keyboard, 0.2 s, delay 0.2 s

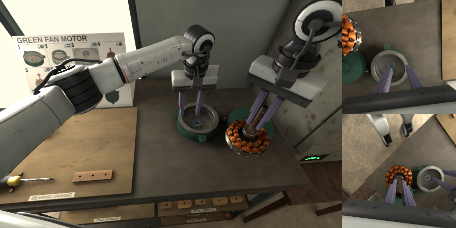R 232 349 276, 0 100 0, -70 0 72, 17. L 67 440 396, 0 100 0, -100 0 -9, 47. Base. Head 12 49. Camera 533, 0 75 66, 100 0 0

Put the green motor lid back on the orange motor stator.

R> a24 f1 w25 x17 L> a51 r4 s15 z11
